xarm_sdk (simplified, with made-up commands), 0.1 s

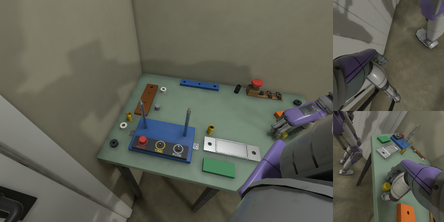R 75 -581 819, 0 0 -100, 65 76 0, 41, tips 15 19 125, 24 75 126, 6 75 125, -10 41 66. L -34 331 403, -62 17 -76, -78 -7 62, 96, tips 15 12 123, 21 -106 124, 4 -106 125, -13 -107 122. Base. Head -42 50. Camera 144 -51 1308, 48 -43 -77, -67 -74 0
right.set_servo_cartesian([75.5, -580.9, 818.7, -180.0, 0.1, 139.8])
right.set_gripper_position(364)
right.move_thumb(14.8, 18.6, 124.6)
right.move_index(23.8, 74.5, 125.5)
right.move_middle(6.4, 75.0, 125.3)
right.move_ring(-9.8, 40.5, 65.6)
left.set_servo_cartesian([-34.4, 330.9, 403.5, 141.0, 10.3, -93.1])
left.set_gripper_position(850)
left.move_thumb(15.1, 12.0, 123.1)
left.move_index(21.1, -105.7, 124.2)
left.move_middle(4.0, -106.2, 125.3)
left.move_ring(-12.5, -106.9, 121.6)
base.move(0.0, 0.0, 0.0)
head.move(-41.9, 50.0)

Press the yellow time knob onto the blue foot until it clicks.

right.set_servo_cartesian([75.8, -581.1, 819.2, -180.0, 0.1, 139.8])
right.set_gripper_position(297)
right.move_thumb(14.8, 24.6, 124.5)
right.move_index(23.8, 68.5, 125.5)
right.move_middle(6.4, 69.0, 125.3)
right.move_ring(-9.8, 40.5, 65.7)
left.set_servo_cartesian([-34.4, 330.8, 403.6, 141.0, 10.3, -93.1])
base.move(-0.1, 0.0, 0.0)
